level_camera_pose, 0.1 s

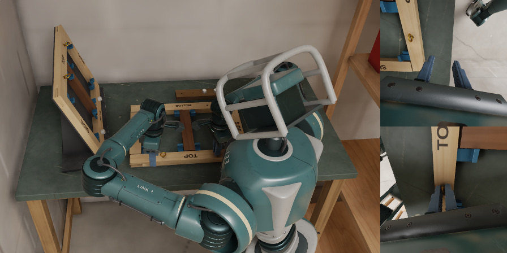R 141 1108 1091, 0 100 0, -36 0 93, 8. L -80 1033 975, 0 100 -1, -10 0 -99, 40. Base. Camera 1149, 3 67 74, 100 -4 0
R535777523500600500464500593008 L480758494500600499490500401040 B500500500

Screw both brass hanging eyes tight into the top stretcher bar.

R535777523500600500464500593007
